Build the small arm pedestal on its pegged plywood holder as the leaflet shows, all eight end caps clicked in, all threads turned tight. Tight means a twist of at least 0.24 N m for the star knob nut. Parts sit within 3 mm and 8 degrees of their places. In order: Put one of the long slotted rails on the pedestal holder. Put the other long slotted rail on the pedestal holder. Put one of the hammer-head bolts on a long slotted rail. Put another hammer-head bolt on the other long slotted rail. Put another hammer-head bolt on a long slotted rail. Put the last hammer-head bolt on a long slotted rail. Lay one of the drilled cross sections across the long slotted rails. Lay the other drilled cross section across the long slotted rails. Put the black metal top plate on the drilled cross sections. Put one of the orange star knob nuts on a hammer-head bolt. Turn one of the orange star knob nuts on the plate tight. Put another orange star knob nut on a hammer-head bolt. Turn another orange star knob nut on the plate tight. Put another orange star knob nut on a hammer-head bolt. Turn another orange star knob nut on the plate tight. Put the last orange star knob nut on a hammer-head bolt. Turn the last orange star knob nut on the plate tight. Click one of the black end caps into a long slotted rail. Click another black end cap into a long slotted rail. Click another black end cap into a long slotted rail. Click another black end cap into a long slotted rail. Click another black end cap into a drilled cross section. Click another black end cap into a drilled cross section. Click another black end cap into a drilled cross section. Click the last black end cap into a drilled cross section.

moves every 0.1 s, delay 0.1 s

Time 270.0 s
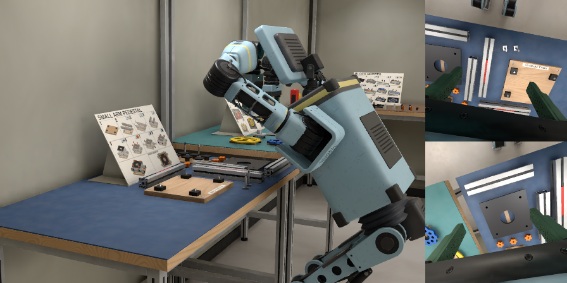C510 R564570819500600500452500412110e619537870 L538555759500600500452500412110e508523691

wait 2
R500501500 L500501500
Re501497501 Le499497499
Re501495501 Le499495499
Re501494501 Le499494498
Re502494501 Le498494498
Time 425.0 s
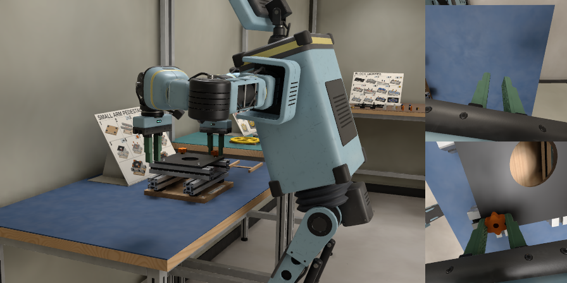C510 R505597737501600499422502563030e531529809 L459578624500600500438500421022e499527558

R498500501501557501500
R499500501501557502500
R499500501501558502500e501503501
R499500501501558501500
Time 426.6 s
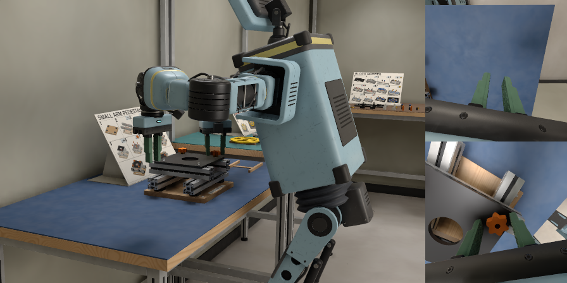C510 R505597737500600499595500530046e532536810 L459579624500600500438500421022e499528558

R501500500500486500500
R501500500500463500500
R500500500500448500500e499492500
R500500500500444500500
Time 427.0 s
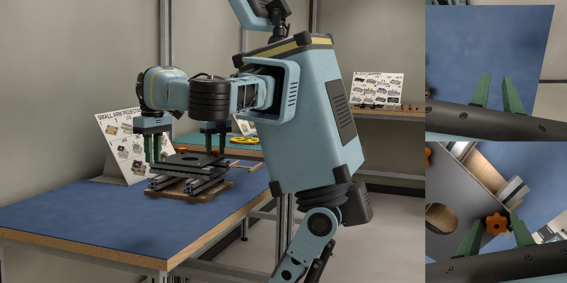C510 R505597737500600499571500571046e532534810 L459579624500600500438500421022e499528558

R500500499500443500500
R500500500500443499500e498493499
R499500500500443500500
R499500500500443500500
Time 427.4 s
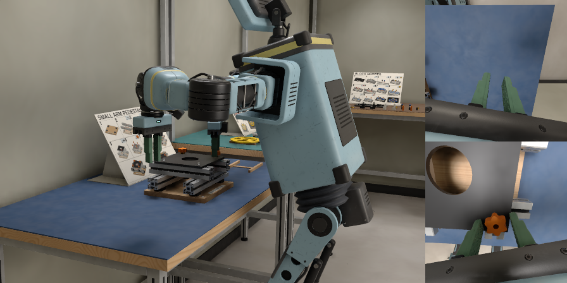C510 R505597737500600499491501600046e532531809 L459579624500600500438500421022e499528558

R501500500500443500500e500493500
R500499500500443500500
R500499500500443500500
R500501500500443499500
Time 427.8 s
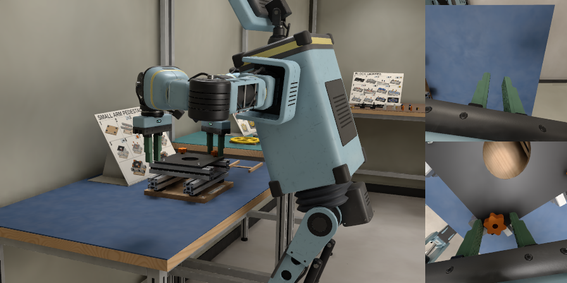C510 R505597737500600499418500558046e531529809 L459579624500600500438500421022e499527558

R500500500500443499500e499493499
R500500500500443500500
R500500500499443500500
R500500500500443500500e499495500
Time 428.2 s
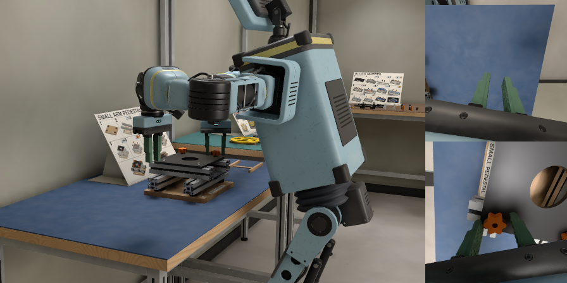C510 R505597737500600499403500475046e531527809 L459579624500600500438500421022e499527558

R500500500500442500500
R500500500500443500500
R499499500500443500500e499494498
R500500500500443500500
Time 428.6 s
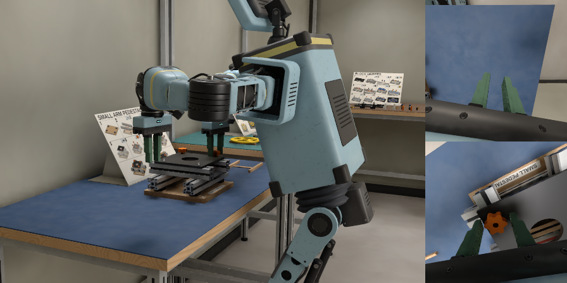C510 R505597737500600499467499406046e531525809 L459578624500600500438500421022e499528558

R500500500500442499500
R500500500500443499500e499495499
R500500500500443500500
R500500500500443501500
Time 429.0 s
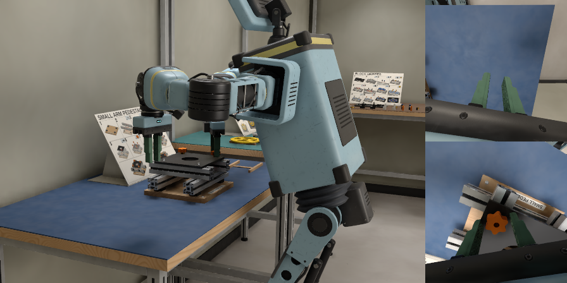C510 R505597737501600499542499409046e530523808 L459578624500600500438500421022e499527558

R500500500500456500460
R500500500500479500460
R500500500500495500460
hold
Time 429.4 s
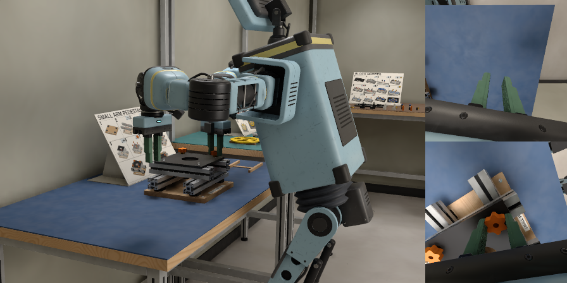C510 R505597737500600499574499433030e530523808 L459579624500600500438500421022e499527558

R500500501500513500500e499497498
R500500500500536500500
R500500500501552500500
R500500500500557500500
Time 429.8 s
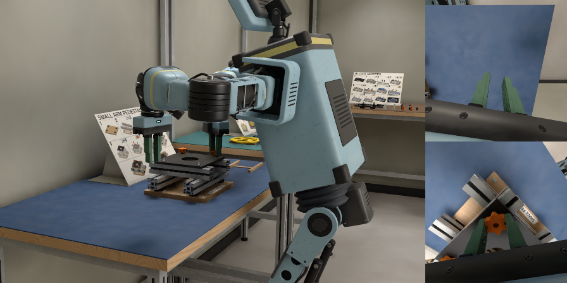C510 R505597737500600499536499407030e530523808 L459579624500600500438500421022e499528558

R500500500500557500500e501503501
R500500500500557500500
R500500500499557501500
R500500500499557501500e502504502
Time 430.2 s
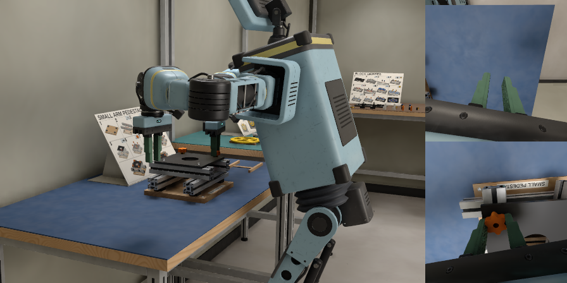C510 R505597737500600499443500418030e531525809 L459579624500600500438500421022e499527558

R499500500500558501500
R499501499500558500500
R499501500500557501500
R499500500500557501500e502503502
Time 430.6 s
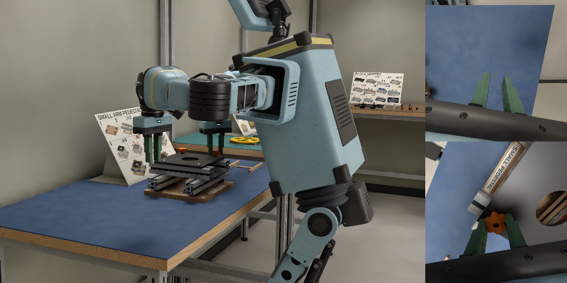C510 R505597737501600500402501481030e531527809 L459578624500600500438500421022e499528558

R499500500500557502500
R499500500500557502500
R498500500500557501500e501505501
R498501500500557501500
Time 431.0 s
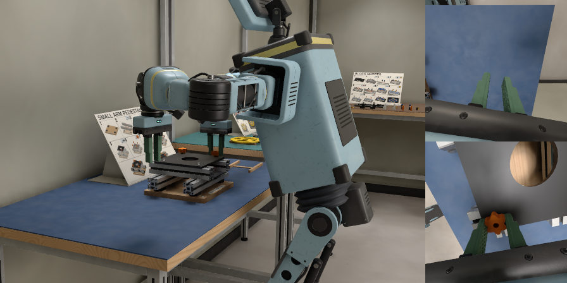C510 R505597737501600499422502562030e531529809 L459579624500600500438500421022e499527558

R498501500501558501500
R498501501501557501500e501504501
R498501501501557501500
R499501501501558501500
